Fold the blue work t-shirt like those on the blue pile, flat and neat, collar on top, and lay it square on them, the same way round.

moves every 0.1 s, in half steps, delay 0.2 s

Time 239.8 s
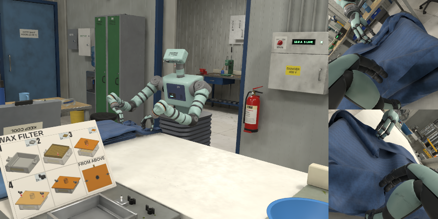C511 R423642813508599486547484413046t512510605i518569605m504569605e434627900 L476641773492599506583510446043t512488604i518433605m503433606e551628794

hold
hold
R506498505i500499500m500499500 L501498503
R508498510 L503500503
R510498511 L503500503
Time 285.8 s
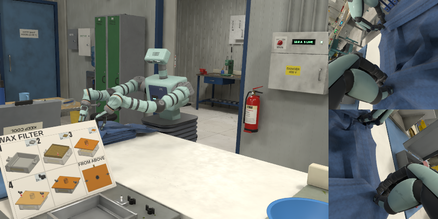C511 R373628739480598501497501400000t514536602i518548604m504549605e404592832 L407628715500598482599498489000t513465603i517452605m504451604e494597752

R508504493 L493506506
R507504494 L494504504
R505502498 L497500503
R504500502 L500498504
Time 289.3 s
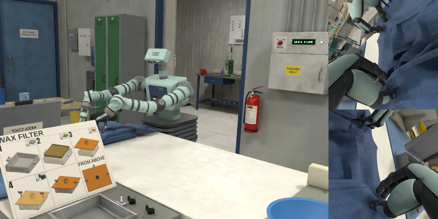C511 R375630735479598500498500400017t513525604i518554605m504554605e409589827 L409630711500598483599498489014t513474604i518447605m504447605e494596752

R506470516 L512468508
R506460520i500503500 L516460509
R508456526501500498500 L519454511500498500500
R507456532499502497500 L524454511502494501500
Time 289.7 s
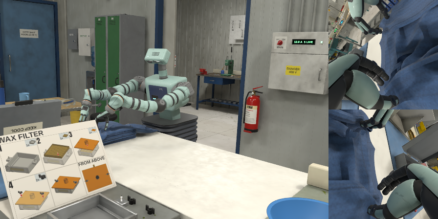C511 R375626736479598500498500400031t513517605i518561605m504562605e406590829 L411626712500598483599498489031t512483604i518439605m503439605e495596751

R508456541498506495500 L529458513505488503500
R507460547498508490500 L535460514507484503500
R504462553496510489500 L540462514507482503500
R505464557496510489500 L542466515509480504500
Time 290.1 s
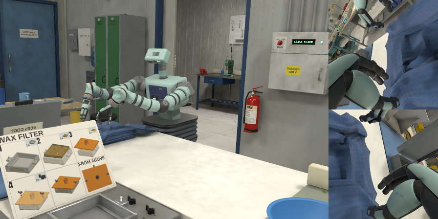C511 R377617743481598500495499400033t513516605i518563605m504562605e400592835 L415617714500599484600499494034t512484604i518438605m503437605e500597748

R506466562497510488500 L543470516509480504500
R507470565497510488500 L548472515509480504500
R507472565496510489500 L550474516507480503500
R508474563496510489500 L549474518507480503500
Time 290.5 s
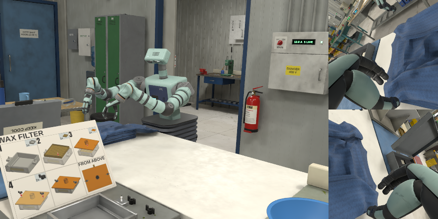C511 R378609754488599498488496401033t513516605i518563605m504562605e392596845 L424610717498599490600503509034t512484604i518438605m503437605e509600744

R510476564499510488500 L551476519510480502500
R513478563499510488500 L551478519510482502500
R514480559499510493500 L550480521505482503500
R516482560501510498500 L550480525504484502500
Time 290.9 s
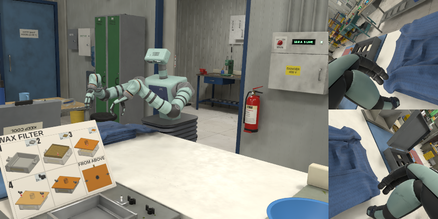C511 R380604768496600495480495402033t513516605i518563605m504562605e386598857 L435605720496600495597505525034t512484604i518438605m503437605e519602741

R519484559501510498500 L551480528504486500500
R522482558501508498500 L553480529503486499500
R522486558501508498500 L552484531500488500500
R521488556501508498500 L550486530500490500500
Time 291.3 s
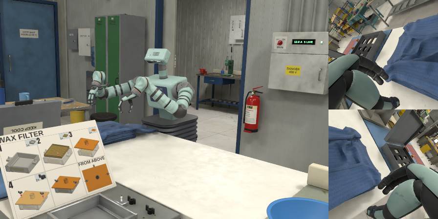C511 R383601781498600494472494404033t513516605i518563605m504562605e382597868 L446601726495600498593505537034t512484604i518438605m503437605e529602738

R518490548501508498500 L545488527501490498500
R517492539501506498500 L537490524501492498500
R513494528503504499500 L528492520503494499500
R508494521502504501500 L520494514503496499500
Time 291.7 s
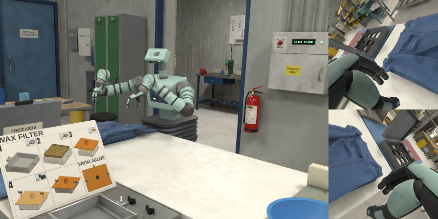C511 R388598794498600494466494406033t513516605i518563605m504562605e379594880 L457598732495600497589506546034t512484604i518438605m503437605e541598736

R506496511500502500500 L511496505500498500500
hold
L501496503
hold
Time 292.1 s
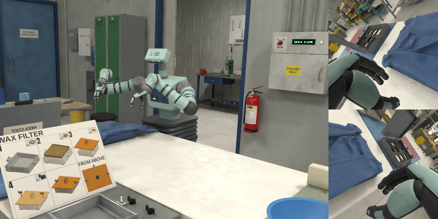C511 R389598797497600495464494407033t513516605i518563605m504562605e378592882 L461598735495600497588505548034t512484604i518438605m503437605e544596736

hold
hold
R500496500 L500496500
hold
R500498500
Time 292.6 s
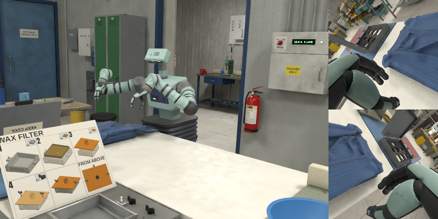C511 R389598797498600495464495407033t513516605i518563605m504562605e378592882 L461598735495600498588505548034t512484604i518438605m503437605e544596736

hold
hold
hold
B497500500
B488500500
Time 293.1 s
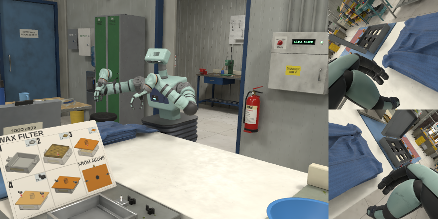C511 R389598797498600495464495407033t513516605i518563605m504562605e378593882 L460598734495600498588505548034t512484604i518438605m503437605e544596736

L503496503 B475500500
B462500500
B452500500
B444500500
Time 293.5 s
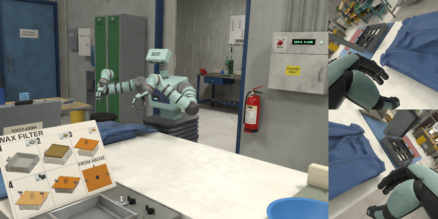C511 R393599802498600496464495407033t513516605i518563605m504562605e382592886 L464599739496600498588505548034t512484604i518438605m503437605e548596740

B440500500
B438500500
B440500500
B444500500
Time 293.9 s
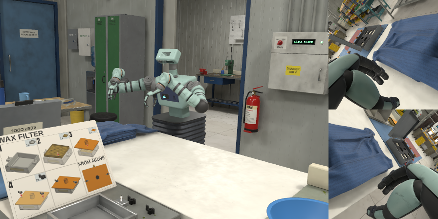C511 R411598822497600495464494407033t513516605i518563605m504562605e398592904 L483597759495600497588505548034t512484604i518438605m503437605e563596757

B452500500
B462500500
B473500500
B486500500
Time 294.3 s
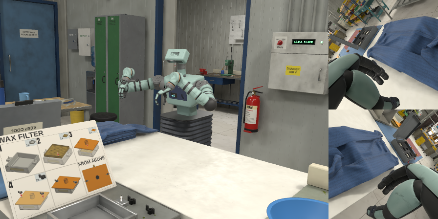C511 R427598839497600495464494407033t513516605i518563605m504562605e414593922 L498597777495600497588506548034t512484604i518438605m503437605e579596776

hold
hold
hold
hold
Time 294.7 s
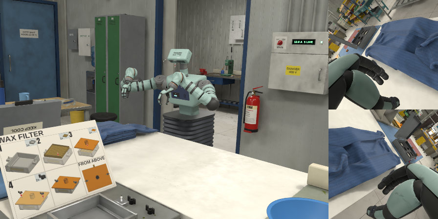C511 R430598842498600495464495407033t513516605i518563605m504562605e419593927 L501598780495600498588505548034t512484604i518438605m503437605e584597782

hold
hold
hold
hold
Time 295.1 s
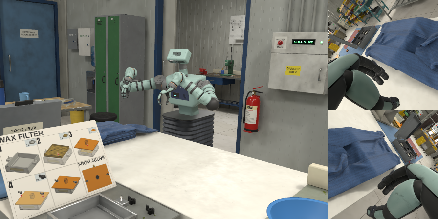C511 R430598843497600495464494407033t513516605i518563605m504562605e419592928 L501598780495600497588505548034t512484604i518438605m503437605e584596781

hold
Ri500499500 Lt500501500i500499500m500499500
R505502504t500495500i500505500m500505500 L504502506499500502500t500507500i500493500m500493500
R507510508497498501500t500492500i500508500m500508500 L507510510498502504500t500508500i500492500m500492500
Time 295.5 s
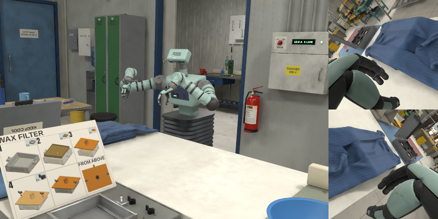C511 R430598842498600495464495407033t513516605i518563605m504562605e419593927 L501598780495600498588505548034t512484604i518438605m503437605e584596781

R510518511495498502500 L508518512498502504500
R512524512493498501500 L508524517497502505500
R514526513493496501500 L510528518497502507500
R516528514494496504500 L510528518496504505500
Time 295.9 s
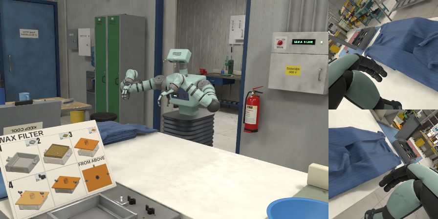C511 R431602844497600492465492407047t512510605i518570605m504570605e420595930 L502601782493600497588508547049t512491604i518430605m503430605e586599782

R516528514494498504500 L510528518497504505500
R514528513493498501500 L510528518497502505500e513544519
R514528513493496501500 L509530519497502507500
R514528513495496502500e516540518 L509528519497502507500
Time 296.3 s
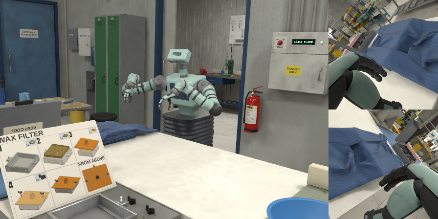C511 R434608846495599487467486407049t512509605i518570605m504570605e421602935 L504608785488599494589513544050t512492604i518430605m503429605e590607785

R516528514495496502500e517542516 L510528518497504505500
R514526513495498502500 L510528516496504505500
R510520511495498502500 L507522514
R507512508 L506512511498502504500
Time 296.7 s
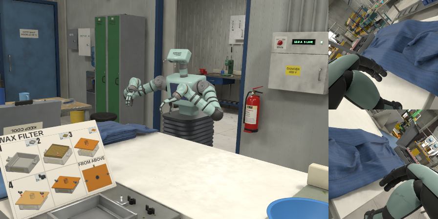C511 R437615849494598482470481406049t512509605i518570605m504570605e425610940 L505615789483598492589519542050t512492604i518430605m503429605e594616790

R505506504 L504504506
hold
hold
hold
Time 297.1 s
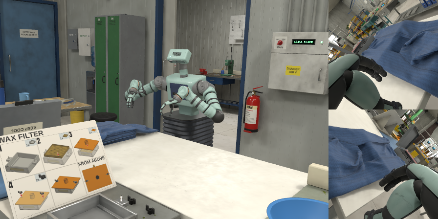C511 R438618850494598480471479407049t512509605i518570605m504570605e427614943 L506618790481598491589521541050t512492604i518430605m503429605e597620793

R501500507497498501500t500497500i500503500m500503500 L505502503499500502500t501502500i500498500m500498500
R505506513493496501500t500491500i500508500m500508500 L513506506497502505500t501508500i500492500m500492500
R507512519490496502500t500490500i500510500m500510500 L518510508498504510500t500510500i500490500m500491500
R507516523488494503500i500507500 L522516510496506514500m500493500
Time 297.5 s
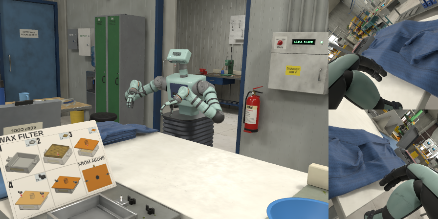C511 R438619851494597478472477407055t512505605i518574606m504573605e428616945 L507619791479597491589523540055t513495604i518427605m503426605e599622794

R510522527483492503500 L526524510495508515500
R513528530480492504500 L529528513494510517500t500501500
R514530531480490506500 L529530513493510519500e549550575
R513530528478490505500 L527530513493510521500
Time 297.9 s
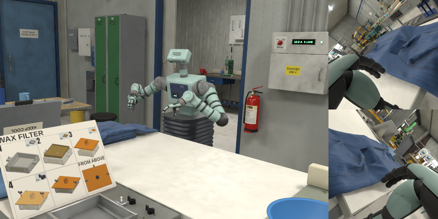C511 R440623855493594468477467408070t512498605i518581606m504580605e433622953 L511623792469595489588533535070t512502604i518420605m503420605e606628802

R511530523479490503500 L523532513493510521500
R512532521480490504500 L520532514492510518500
R511534518480490504500 L518534513492510518500
R510532516479490503500 L515534511493510519500
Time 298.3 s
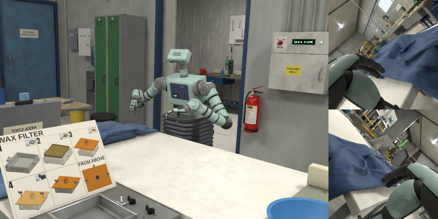C511 R443631861493587451487451414070t512498605i518581606m504581605e450632970 L516631795452587487583549524070t512502604i518419605m503420605e619639823

R511532514479492503500 L512532512494508522500
R512534512477496503500 L509532513496504522500
R514534509477496503500 L509534513496504522500
R515534507477494503500 L507534514494506523500
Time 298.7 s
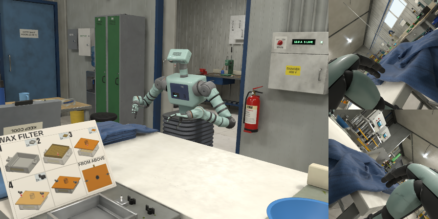C511 R445638863494579439493439421070t512498605i518581606m504581605e458633978 L519638798440579487577561518070t512502604i518419605m503420605e626640833

R516534503478496501500 L504534515494506522500e531470495
R517534501478496501500 L503534512497504521500e520480496
R518534499478496501500 L503536508495502520500e486528549
R516534499478496501500 L500538509495502520500e446568603
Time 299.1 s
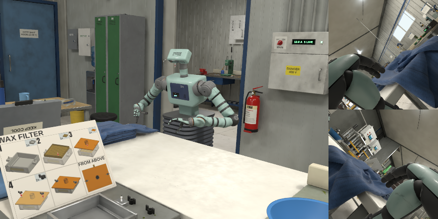C511 R448646864495567426496426433070t512498605i518581606m504581605e460630983 L519646801427567487566574513070t512502604i518419605m503420605e633636837

R516530499479496502500 L498530514495504520500e436562601
R514526498484496501500 L496522514494504517500
R513520495488496501500 L496518509496502514500
R509512495491498500500 L497512505498502510500
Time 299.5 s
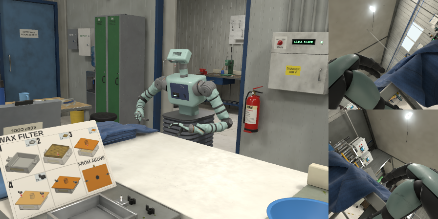C511 R452653863497554416498416446070t512498605i518581606m504581605e452625981 L519653803418555487555583510070t512502604i518419605m503420605e625645853

R505504498 L501504503
hold
L502498501
hold
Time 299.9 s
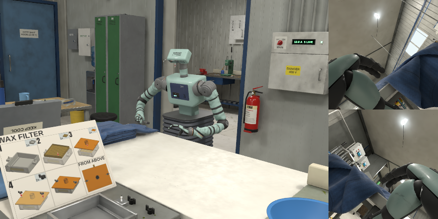C511 R453656862498550413499413450070t512498605i518581606m504581605e452627979 L518656804414550487549587508070t512502604i518419605m503420605e618649860

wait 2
L502498501
L500500500
R502498501
L502498501
hold
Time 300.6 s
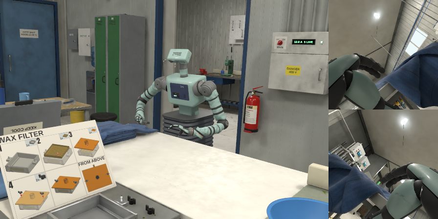C511 R453656862498550413499413450070t512498605i518581606m504581605e452627979 L518656804415550487550586508070t512502604i518419605m503420605e618649860

hold
R503500499497500501500 L502500501497500501500t500498500i500502500m500502500
R504504500496498505500t500505501i500497501m500498500 L502506501497500503500
R504510500495498506500t500501500i500499500 L500510500493502506500
R505514498492500507500t500503500i500498500m500499500 L499512502490502507500
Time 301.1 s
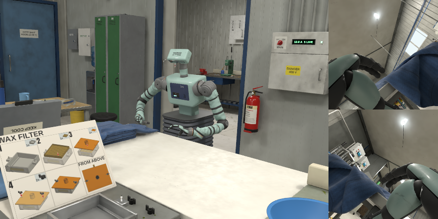C511 R454657862498549413500413451070t512498605i518581606m504581605e451627978 L518657804414550486549587507068t513501604i518420605m503421605e617649861

R506518496491498511500t501510500i500494500m500497500 L498516504488500508500
R507520494489498515500t500499500i500500499m500499500 L498518504485502509500
R510520493487498514500t500502500i500499500m500498500e500518476 L496520505484502510500
R510520492487498514500t500495499i500503500m500501500 L494520504484502510500
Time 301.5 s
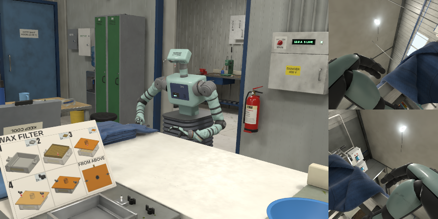C511 R454660861496544410506410456062t513503605i518577606m504579605e452629976 L517660804412545484545589501066t513500604i518421605m503421605e613651863

R509520489489498515500 L491518505484502510500
R510518487488498516500 L489516506483502512500
R510518487488498516500 L489516506483502512500
R510516487487498514500 L487516505484502510500
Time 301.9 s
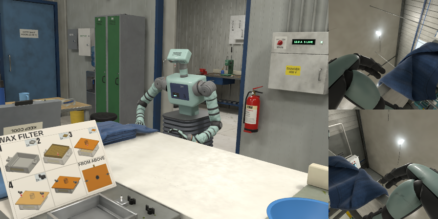C511 R456665859492533406518408466065t513501605i518579606m504578605e453635969 L515665805408534480537592487066t513500604i518421605m503421605e604654864

R509512484487498514500 L484514506482502510500
R510512483489498515500 L484510506482502510500
R510510483489498515500 L484510506484504510500
R510508483486498516500 L483508508484504510500
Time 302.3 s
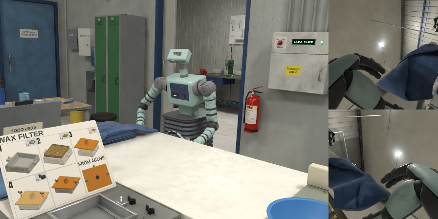C511 R458668856491524403528407475066t513500604i518579606m504579605e455639964 L512668806406524478529593476066t513500604i518421605m503421605e599655863

R511506481486498516500 L481506507484502510500
R509506480489498515500 L480504504484502510500
R507504475487500514500 L477504503484502510500
R507502470487500514500 L473502501484500510500
